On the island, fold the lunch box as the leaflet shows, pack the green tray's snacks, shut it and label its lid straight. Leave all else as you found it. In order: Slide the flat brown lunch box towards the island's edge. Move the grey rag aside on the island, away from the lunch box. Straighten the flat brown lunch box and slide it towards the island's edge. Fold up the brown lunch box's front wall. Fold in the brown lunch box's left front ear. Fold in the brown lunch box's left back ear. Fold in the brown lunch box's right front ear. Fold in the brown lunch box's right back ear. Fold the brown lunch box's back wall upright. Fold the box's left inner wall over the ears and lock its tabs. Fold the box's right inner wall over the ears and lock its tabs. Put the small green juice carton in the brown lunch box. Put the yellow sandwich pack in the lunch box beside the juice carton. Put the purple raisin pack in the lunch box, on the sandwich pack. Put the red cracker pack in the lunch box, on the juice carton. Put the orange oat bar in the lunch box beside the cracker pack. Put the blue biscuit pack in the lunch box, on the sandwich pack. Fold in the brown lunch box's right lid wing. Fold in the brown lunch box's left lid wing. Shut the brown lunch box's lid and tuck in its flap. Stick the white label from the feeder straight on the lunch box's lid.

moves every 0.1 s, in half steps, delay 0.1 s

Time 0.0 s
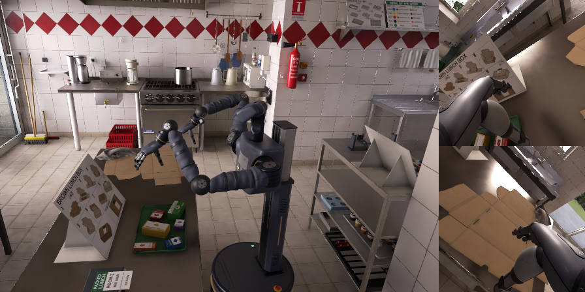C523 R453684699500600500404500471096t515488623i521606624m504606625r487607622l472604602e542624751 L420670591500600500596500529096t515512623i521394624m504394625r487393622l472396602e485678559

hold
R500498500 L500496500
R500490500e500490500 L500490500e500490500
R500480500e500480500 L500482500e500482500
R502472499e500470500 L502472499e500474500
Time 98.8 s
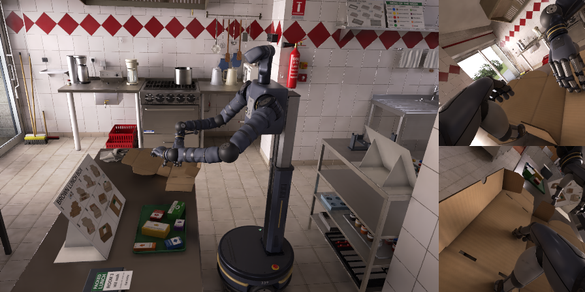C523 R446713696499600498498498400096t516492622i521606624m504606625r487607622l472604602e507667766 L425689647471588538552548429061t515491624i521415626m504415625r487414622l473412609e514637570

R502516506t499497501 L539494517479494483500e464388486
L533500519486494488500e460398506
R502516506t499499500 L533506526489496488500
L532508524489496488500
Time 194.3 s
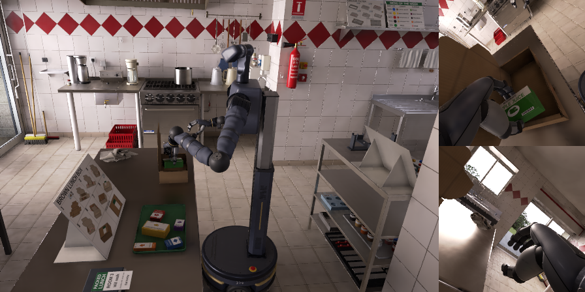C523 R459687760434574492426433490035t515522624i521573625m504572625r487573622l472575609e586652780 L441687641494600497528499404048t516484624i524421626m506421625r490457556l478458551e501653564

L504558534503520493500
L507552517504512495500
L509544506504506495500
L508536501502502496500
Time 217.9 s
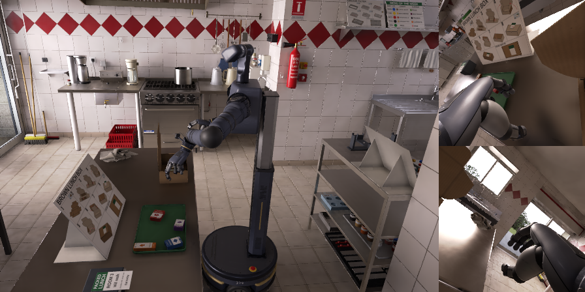C523 R459687760434574492426433490035t515522624i521573625m504572625r487573622l472575609e586652780 L451689596499600498565502576070t515495625i524411626m506411625r490459566l479461560e504613547

L518502393500474500500
L518504393502472499500i500499500
L518506393502472499500
L518506393500472500500m500499500
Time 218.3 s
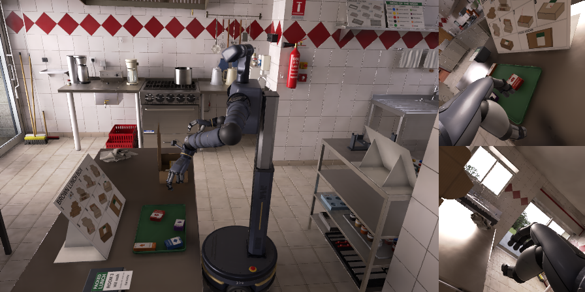C523 R460687760434574492426433490035t515522624i521573625m504572625r487573622l472575609e586652780 L455690573499600499548501588072t515497625i524410626m506410625r490459566l479461560e521607543

L518506393500470500500
L519506391500470500500t500501500i500499500
L519508394500468500500e536492499
L518510397500468500500e524498500
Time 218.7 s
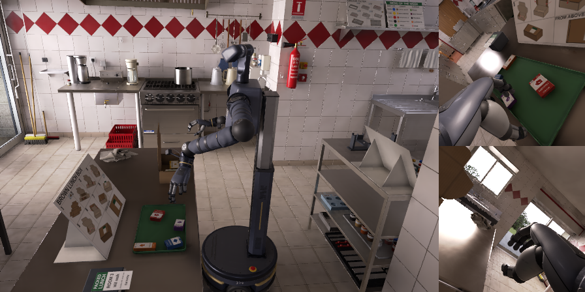C523 R460687760434574492426433490035t515522624i521573625m504572625r487573622l472575609e586652780 L459691550500600500528500596073t515497625i524409626m506409625r490459566l479461560e531604543

L516516408500470500500e512500499
L513518425500474500500e499500498
L508514455500484500500e496500498
Le497500500
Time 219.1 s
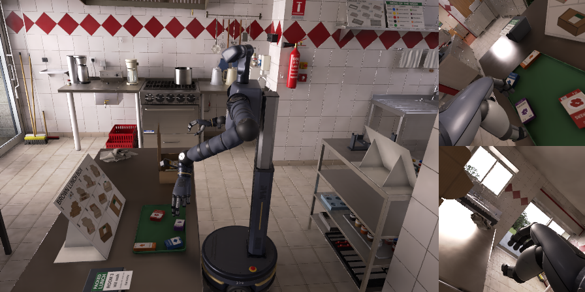C523 R460687760434574492426433490035t515522624i521573625m504572625r487573622l472575609e586652780 L462695531500600501507499600074t515498625i524409626m506409625r490459566l479461560e532604543

hold
hold
hold
hold
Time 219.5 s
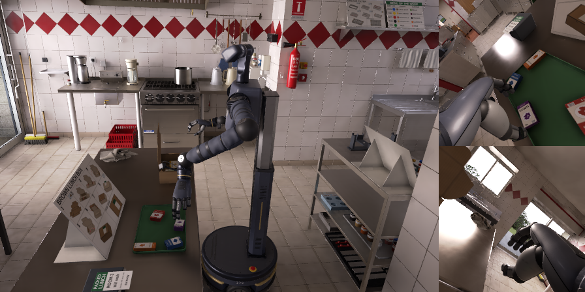C523 R460687760434574492426433490035t515522624i521573625m504572625r487573622l472575609e586652780 L463695531500600500507500600074t515498625i524409626m506409625r490459566l479461560e532604543

L500534497
L500566497
L500568500
L500552500
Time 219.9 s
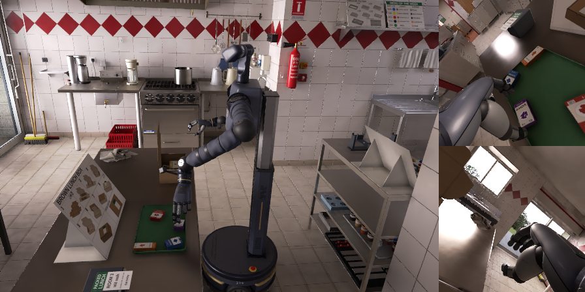C523 R460687760434574492426433490035t515522624i521573625m504572625r487573622l472575609e586652780 L463704531500600500507500600074t515498625i524409626m506409625r490459566l479461560e526606543

L500540500
L500532500
L500518500
hold
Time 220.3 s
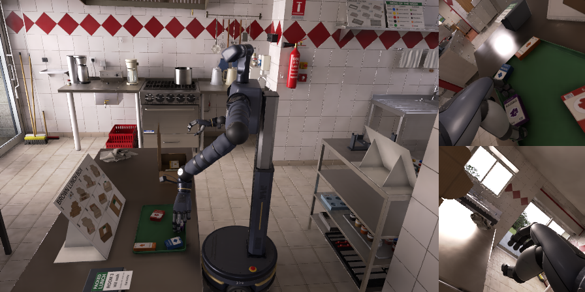C523 R460687760434574492426433490035t515522624i521573625m504572625r487573622l472575609e586652780 L463712531500600500507500600074t515498625i524409626m506409625r490459566l479461560e521608543

hold
Lt500498500i500502500m500502500
Lt500497500i500501500l500500499
Lt500489500i499504500m500506499r500500497l500500498
Lt499499500i500501500m500501500r500501500l500501500
Lt500496500i500502500m500503500r499500500l500501500
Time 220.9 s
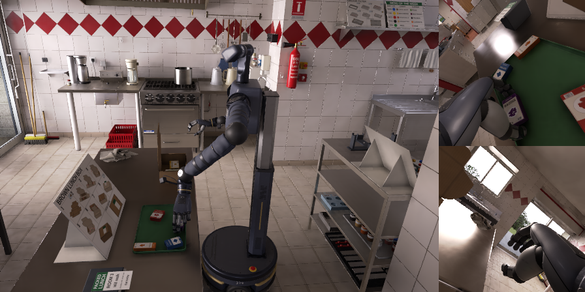C523 R460687760434574492426433490035t515522624i521573625m504572625r487573622l472575609e586652780 L462712530500600500507500600064t515491625i523412626m506413625r490460565l479461559e521608543

Lt500502500i500502500m500500501r500500501l500500501
Lt500497500i500501500m500502500
Lt500499500i500501500m500502500
Lt500497500m500503500
Lt500490499i500505500m500506499r500500498l500500498
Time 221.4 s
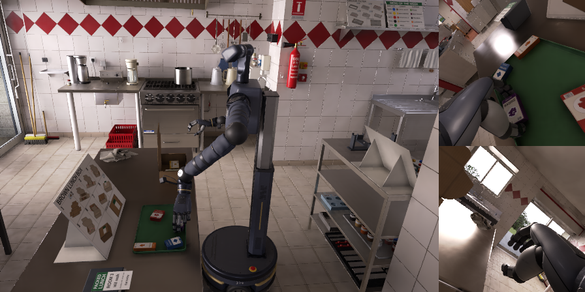C523 R460687760434574492426433490035t515522624i521573625m504572625r487573622l472575609e586652780 L462712530500600500507500600061t515490625i523413626m506416625r490460566l479461560e521608543

Lt500500499i500499500m500501500r500500501l501500500
Li500501499m500499500
Lt500501500i500503499l500500501
Lt500495500i500502500m500502500r499500500
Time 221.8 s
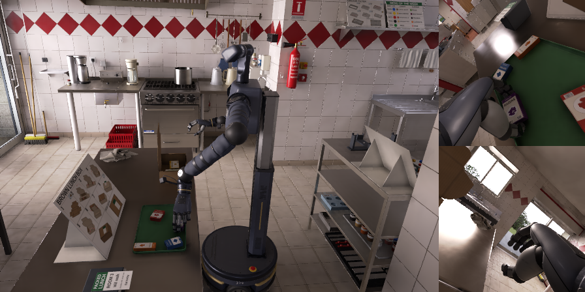C523 R460687760434574492426433490035t515522624i521573625m504572625r487573622l472575609e586652780 L462712530500600500507500600058t515489624i523416625m506416625r490460566l479461559e521608543

Lt500488499i500503500m500506499r500500497l500500498
Lt501482498i500506500m500509499r500500497
Lt501480497i499510499m500511498r500500497l501500497
Lr500500497
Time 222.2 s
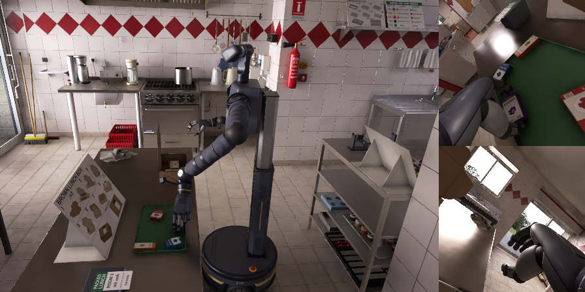C523 R459687760434574492426433490035t515522624i521573625m504572625r487573622l472575609e586652780 L462712530500600500507500600053t515485624i524417625m506417625r490460563l479461557e521608543

L500498500t501481497i499510499m500512498r500500497l501499498
L501490502t501482497m500511498r500500497l501499498
L501482502t501483498i500508500m500510499r500500497l500500498
L500470500t500484498i500507500m499509499l500500498
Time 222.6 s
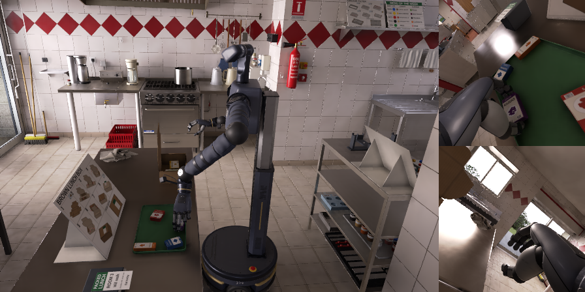C523 R459687760434574492426433490035t515522624i521573625m504572625r487573622l472575609e586652780 L463710531500600500507500600053t515486624i524418625m507418625r490460560l479460554e523608543

L499460498t500485498r500499497l500500498
L500454500t500486498m500508498l500499498
L500454500t501487499i499506500
L501470502r499499499l500499499
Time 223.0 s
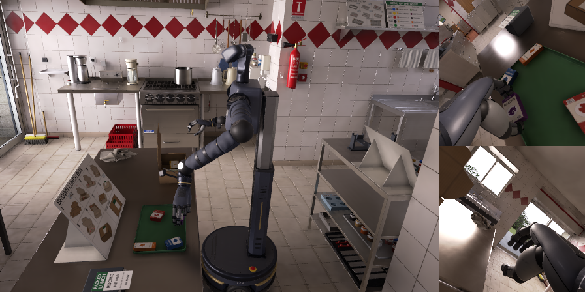C523 R460687760434574492426433490035t515522624i521573625m504572625r487573622l472575609e586652780 L463701531500600500507500600053t515486624i524418625m507418625r490459557l479459552e528605543

L500488500t501487499i500505500m500507499l500499499
Lr500499499
Lr500498499
hold
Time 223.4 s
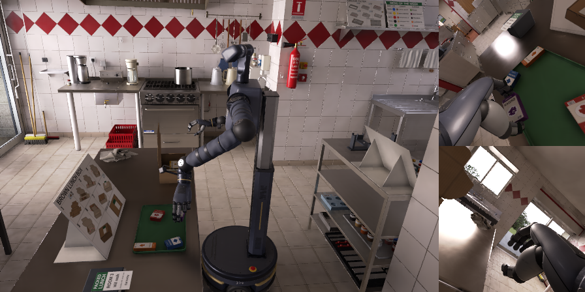C523 R459687760434574492426433490035t515522624i521573625m504572625r487573622l472575609e586652780 L462700530500600500507500600053t515486625i524418626m507418625r490457556l478458551e529605543

hold
L497490519500506500500
L493482542499514498500
L490480563497522500500
L489484578500528500500
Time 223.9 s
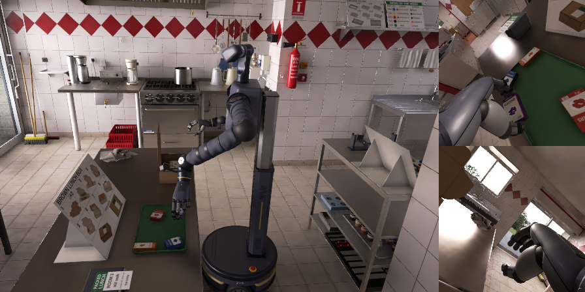C523 R460687760434574492426433490035t515522624i521573625m504572625r487573622l472575609e586652780 L461697536500600500514500599053t515486625i524418626m507418625r490457556l478458551e530604543

L485484594500530500500
L482484603500532500500
L482486607500530500500
L484488606499528498500
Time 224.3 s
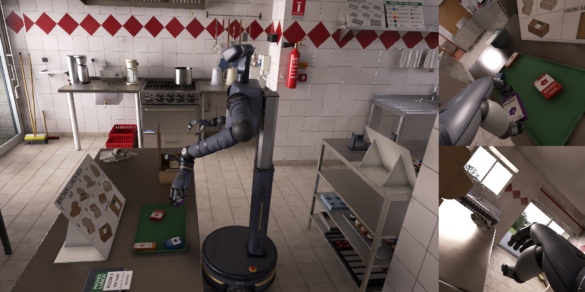C523 R460687760434574492426433490035t515522624i521573625m504572625r487573622l472575609e586652780 L458694557500600499536501593053t515486625i524418626m507418625r490457556l478458551e525606543

L482488607500528500500
L482488607500526500500
L482490607500524500500e424524514
L482492607500524500500e413520522
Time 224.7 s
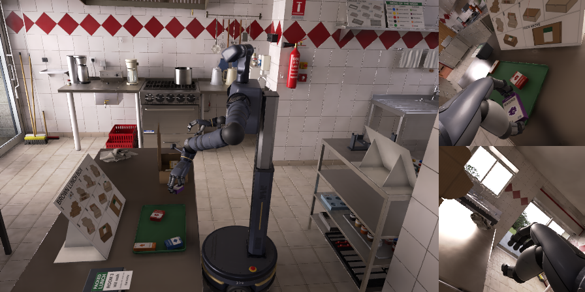C523 R460687760434574492426433490035t515522624i521573625m504572625r487573622l472575609e586652780 L454691580500600498553502585053t515486625i524418626m507418625r490457556l478458551e512611545

L481490606499524498500e410524529
L482492607500522497500e405528539
L482494607502522499500
L482496607500522500500
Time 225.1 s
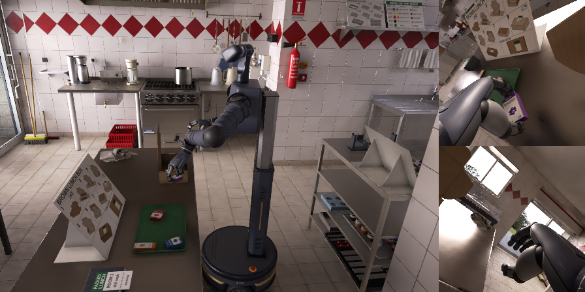C523 R459687760434574492426433490035t515522624i521573625m504572625r487573622l472575609e586652780 L450689603500600498567501574053t515486625i524418626m507418625r490457556l478458551e492617552

L484498609500522500500
L482500607500522500500
L482502607502522499500e417520577
L484504609502524499500e416502586
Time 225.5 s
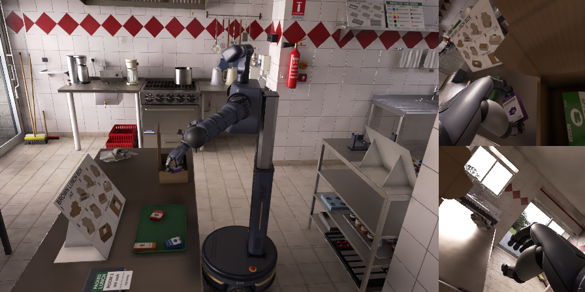C523 R459687760434574492426433490035t515522624i521573625m504572625r487573622l472575609e586652780 L446689626500600498578502562053t515486625i524418626m507418625r490457556l478458551e472623568

L482504607500526500500e418484592
L481506606500528500500e430484595
L484512606502528499500e445496589
L485516604502528499500
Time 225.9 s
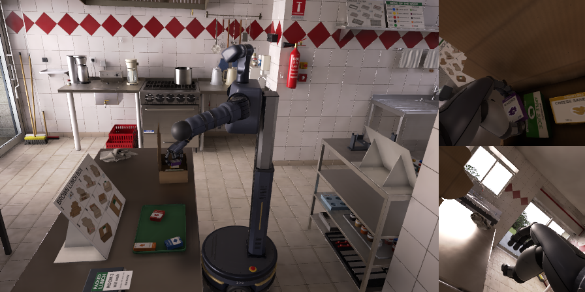C523 R459687760434574492426433490035t515522624i521573625m504572625r487573622l472575609e586652780 L442691650500600498589501545053t515486625i524418626m507418625r490457556l478458551e457621588

L484516599503530500500
L485518594503530500500
L489520578503526500500
L490520563503522500500
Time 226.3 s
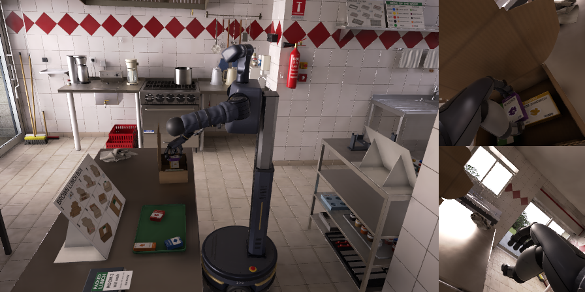C523 R459687760434574492426433490035t515522624i521573625m504572625r487573622l472575609e586652780 L439695671500600499597500525053t515486625i524418626m507418625r490457556l478458551e451623603

L493522546503518500500
L495524531502512499500
L498524514502506499500
L499522506
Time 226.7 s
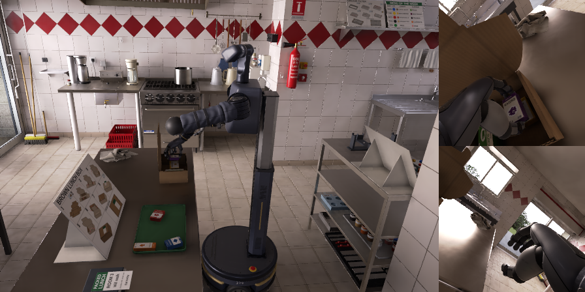C523 R459687760434574492426433490035t515522624i521573625m504572625r487573622l472575609e586652780 L438700680500600500599500514053t515486625i524418626m507418625r490457556l478458551e450625608

L500520500
L500518500t501490499i499504500m499506499
L500512500t500496500i500501500m500502500
Lt500501500i500499500m500499500
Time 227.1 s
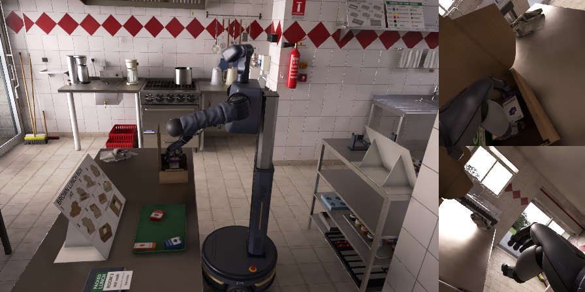C523 R459687760434574492426433490035t515522624i521573625m504572625r487573622l472575609e586652780 L438704680501600500599499514054t516486625i524418626m506418625r490457556l478458551e451627609

Lt500502500i500498500m500498500
Lt500501500i500499500m500499500
Lt500502500i500498500m500498500
Lt500503500i500497500m500497500
Lt500503500i500499500m500498500
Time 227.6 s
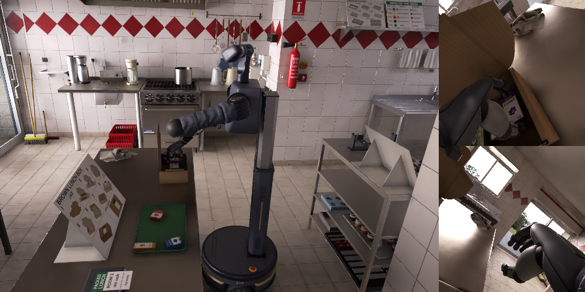C523 R459687760434574492426433490035t515522624i521573625m504572625r487573622l472575609e586652780 L438704680500600500599500514060t516490625i524414626m506415626r490457556l478458551e451628609

Lt500505500i500498500m500497500r500501502l500501501
Lr500502506l500502505
Lr500501504l500501504
Lr500503504l500501502
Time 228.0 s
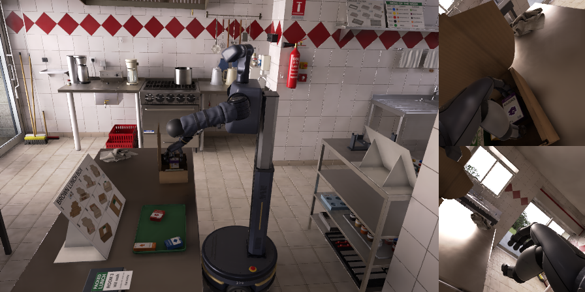C523 R459687760434574492426433490035t515522624i521573625m504572625r487573622l472575609e586652780 L438704680500600500599500514067t516494625i524413626m506412625r490459560l478460555e451628609

Lr500502504l501502503
hold
Lt499500500
Lr500499502l500500501
Ll500499501
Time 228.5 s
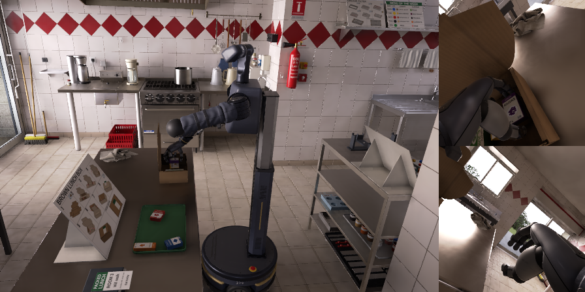C523 R459687760434574492426433490035t515522624i521573625m504572625r487573622l472575609e586652780 L438704680500600500599500514067t515495625i524413626m506412625r490460565l479462558e451628609

L500494500
L500470500l500499501
L501448494i500499500
L507450468500490503500
L512462438500480503500t500501500m500499500
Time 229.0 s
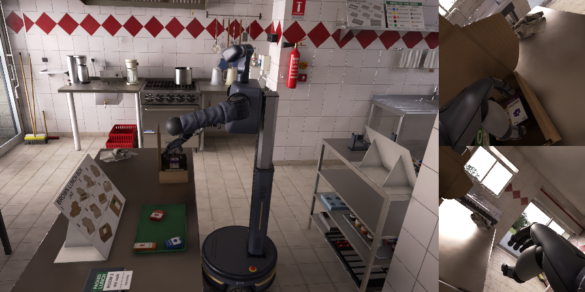C523 R459687761434574492426433490035t515522624i521573625m504572625r487573622l472575609e586652780 L438697679500600500599500515068t515495625i524412626m506412625r490460566l478461559e450623606

L514476412501474502500
L514482398500470500500i500499500
L515486392500470497500
L515490392500472497500t500501500i500498500m500499500
